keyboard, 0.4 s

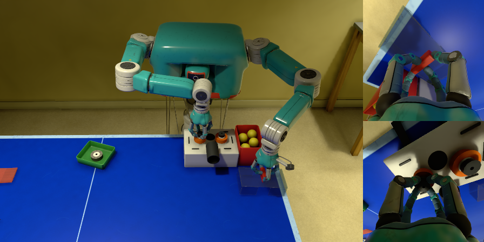R 77 887 949, 0 100 -1, 34 -1 -94, 21, tips 0 -17 122, 17 0 122, 0 18 123, -17 0 123. L 309 933 777, -1 100 -1, -1 -1 -100, 49, tips 0 29 122, 14 0 117, 0 -33 122, -9 0 114. Base. Camera 1773, 0 65 76, 100 0 0

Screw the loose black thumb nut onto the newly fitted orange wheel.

R> e47 x15 thumb 0 1 -1 index -2 0 -1 middle 0 -1 -1 ring 1 0 -1 L> x15 index 0 0 1
